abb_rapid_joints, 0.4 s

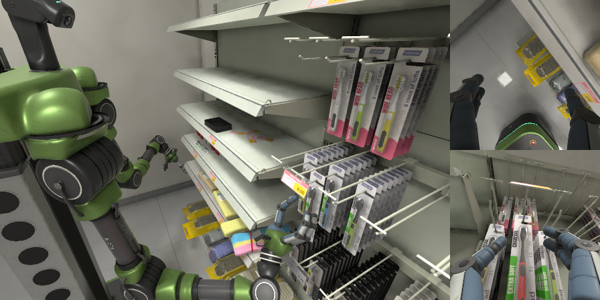R joints 35 4 96 128 -76 -46, 549 -403 1020, 51 -8 86, -23 -97 5, 59, tips 0 -39 146, 12 38 146, -12 38 147. L joints 55 10 93 42 -95 83, 422 571 635, 16 17 -97, 72 -70 0, 126, tips 0 75 145, 12 -74 147, -12 -74 147. Torso joints 436. Camera 180 -714 1418, 39 80 -45, 90 -44 -1
T_ROB_R: MoveAbsJ [34.7,4.4,96.1,127.5,-76.4,-46.2], vmax, fine, tool0;
T_ROB_R: g_MoveTo 59.0;
T_ROB_R: Set_thumb [0.0,-38.6,145.6];
T_ROB_R: Set_index [11.5,37.5,146.4];
T_ROB_R: Set_middle [-11.5,37.5,146.9];
T_ROB_L: MoveAbsJ [55.0,9.7,92.9,41.7,-95.3,82.6], vmax, fine, tool0;
T_ROB_L: g_MoveTo 126.1;
T_ROB_L: Set_thumb [0.0,75.2,145.4];
T_ROB_L: Set_index [11.5,-74.1,146.5];
T_ROB_L: Set_middle [-11.5,-74.1,146.5];
Set_torso [436.3];

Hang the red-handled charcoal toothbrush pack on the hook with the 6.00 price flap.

T_ROB_R: MoveAbsJ [42.7,-5.9,103.6,128.6,-84.6,-43.8], vmax, fine, tool0;
T_ROB_R: g_MoveTo 60.0;
T_ROB_R: Set_thumb [0.0,-39.4,145.5];
T_ROB_R: Set_index [11.5,37.3,146.4];
T_ROB_R: Set_middle [-11.5,37.8,146.9];
